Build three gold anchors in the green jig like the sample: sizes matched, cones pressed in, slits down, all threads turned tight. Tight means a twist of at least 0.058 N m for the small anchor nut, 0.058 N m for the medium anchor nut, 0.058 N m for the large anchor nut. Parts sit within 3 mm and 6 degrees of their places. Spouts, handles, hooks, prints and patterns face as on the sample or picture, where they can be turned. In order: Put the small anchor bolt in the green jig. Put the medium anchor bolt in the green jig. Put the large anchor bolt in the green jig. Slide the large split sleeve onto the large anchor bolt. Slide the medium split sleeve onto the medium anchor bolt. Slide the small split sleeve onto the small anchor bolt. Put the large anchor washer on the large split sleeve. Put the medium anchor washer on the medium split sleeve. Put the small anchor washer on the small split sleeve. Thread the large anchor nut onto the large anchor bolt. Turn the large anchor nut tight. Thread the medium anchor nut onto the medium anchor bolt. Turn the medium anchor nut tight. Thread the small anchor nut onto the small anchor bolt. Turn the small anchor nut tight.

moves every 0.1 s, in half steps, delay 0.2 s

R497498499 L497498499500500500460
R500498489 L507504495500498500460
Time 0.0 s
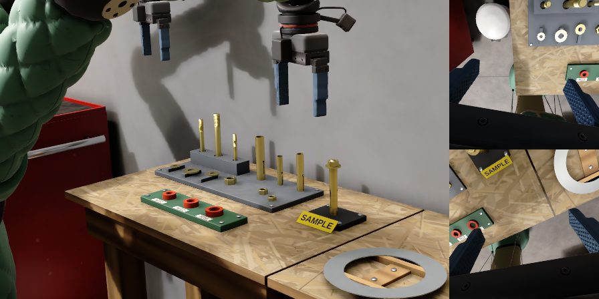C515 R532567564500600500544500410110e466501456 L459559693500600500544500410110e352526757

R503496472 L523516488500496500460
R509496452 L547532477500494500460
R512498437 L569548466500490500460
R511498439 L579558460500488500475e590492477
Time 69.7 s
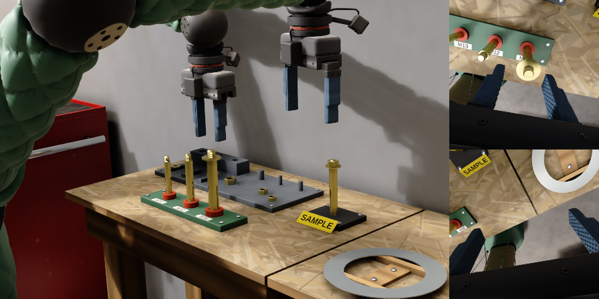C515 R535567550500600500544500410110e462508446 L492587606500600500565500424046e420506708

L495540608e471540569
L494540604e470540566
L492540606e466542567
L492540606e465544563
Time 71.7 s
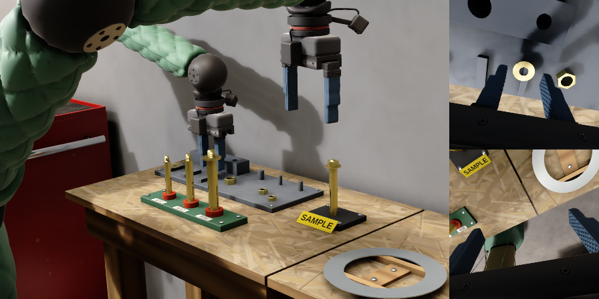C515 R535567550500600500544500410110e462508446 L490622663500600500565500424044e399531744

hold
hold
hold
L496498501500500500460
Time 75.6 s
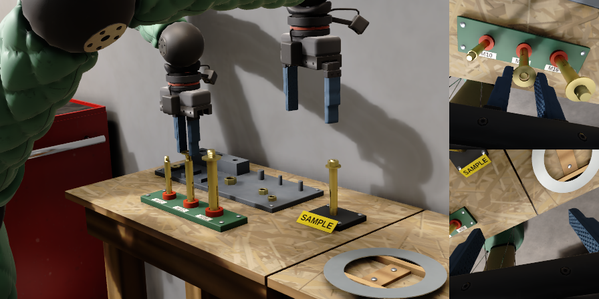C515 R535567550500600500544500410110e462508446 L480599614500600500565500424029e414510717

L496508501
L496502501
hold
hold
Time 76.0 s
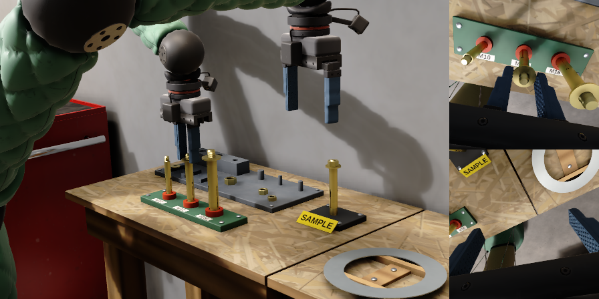C515 R535567550500600500544500410110e462508446 L480602614500600500565500424029e415511717

L498498501500500500513
hold
hold
hold
hold
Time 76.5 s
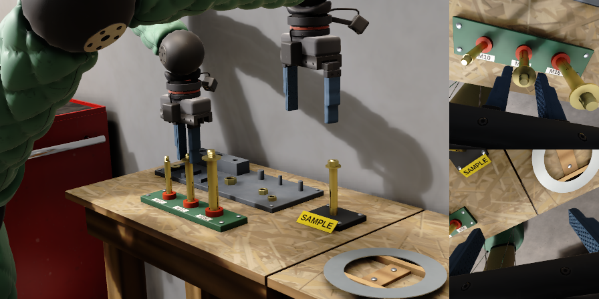C515 R535567550500600500544500410110e462508446 L480602614500600500565500424042e415511717

hold
L496476501
L497454503
L495426510e478482503
L491416524500500500496e466480512
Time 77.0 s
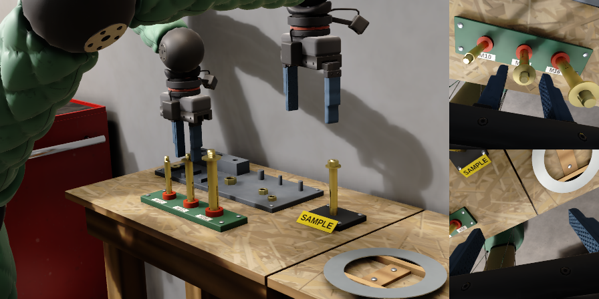C515 R535567550500600500544500410110e462508446 L480598614500600500565500424042e414510717

L488434551e458494532
L484472575e456516551
L482510595e455532564
L480532600e455542566
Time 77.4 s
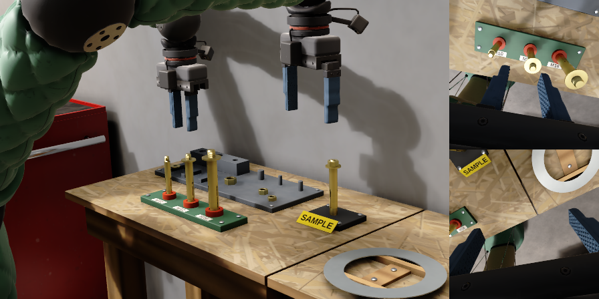C515 R535567550500600500544500410110e462508446 L478586623500600500565500424038e404507724

L480544600e457546566
L479546598e455548564
L478544596e453550561
L478544596e452552557
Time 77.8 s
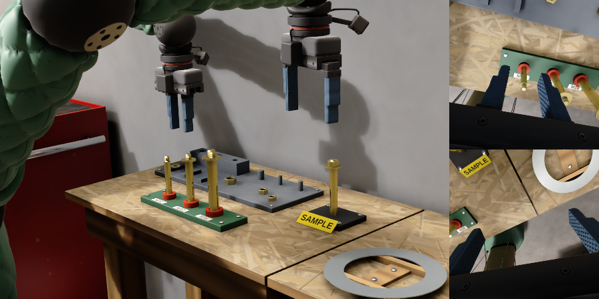C515 R535567550500600500544500410110e462508446 L474594644500600500565500424038e392516738

L480546600e448552556
L479544598e448550552
L480546600e448552550
L480546596e450552545
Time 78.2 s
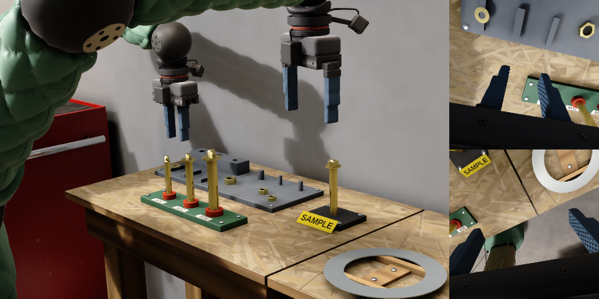C515 R535567550500600500544500410110e462508446 L470604664500600500565500424038e380526750

L483552580e462552537
L487554560e477542525
L491548535
L494534515
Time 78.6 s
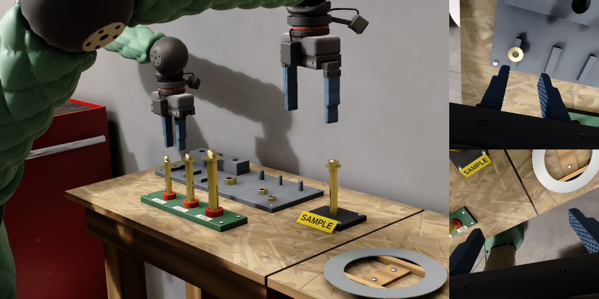C515 R535567550500600500544500410110e462509445 L468615681500600500565500424038e370535758

L499516503
hold
hold
hold
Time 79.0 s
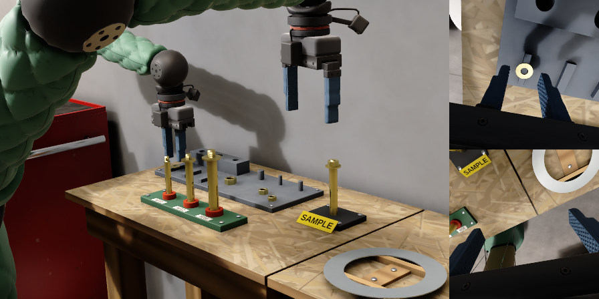C515 R535567550500600500544500410110e462508445 L467620683500600500565500424038e370538759

L496510499
L496520499
L497522499
L497516499
L497508499
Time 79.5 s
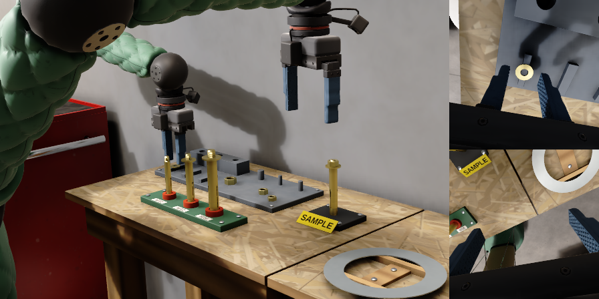C515 R535567550500600500544500410110e462508446 L467622683500600500565500424038e371539759

hold
hold
L496498501499500498462
hold
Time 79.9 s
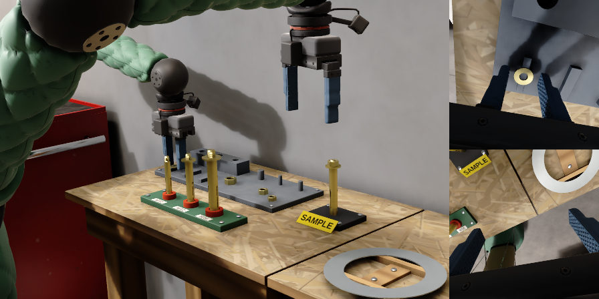C515 R535567550500600500544500410110e462508445 L467624682500600500565500424038e371540759

L498498501500500500500
L498498501
hold
hold
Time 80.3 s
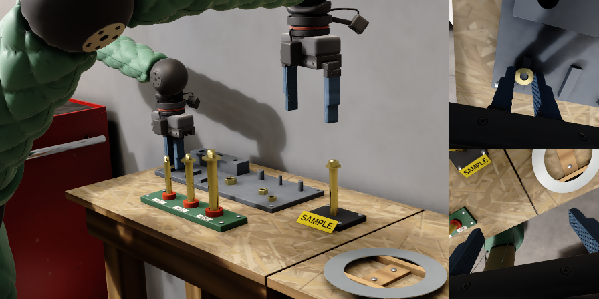C515 R535567550500600500544500410110e462508445 L467624682500600500565500424023e371540760

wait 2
L497478499
L497458492e502482493
L498444469e515468482
L497440442e533460474
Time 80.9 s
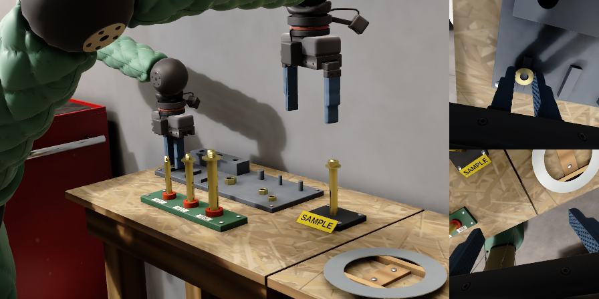C515 R535567550500600500544500410110e462508445 L467622682500600500565500424023e370538759

L499444418e550458466
L499452407e558458461
L500458403e563458455
L499456405e560458454
